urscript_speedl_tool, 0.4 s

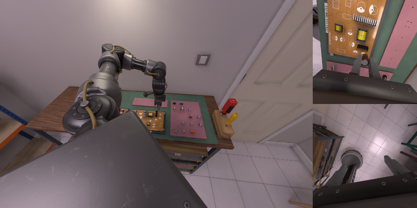R 585 298 -203, 0 100 0, 59 0 -81, 110. L 16 574 510, 1 100 0, 11 0 99, 21. Base. Head 54 47. Camera 683, 0 73 69, 100 0 0

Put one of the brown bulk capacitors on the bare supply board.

speedl(in_tool([0.000, 0.000, 0.000, 0.00, 0.00, 0.00]), a=5) # right
rq_move(0) # right
speedl(in_tool([0.238, -0.006, 0.011, 0.00, 0.00, 0.00]), a=5) # left
rq_move(255) # left
set_base([0.000, 0.000, 0.000])
set_head([0.00, 0.00])
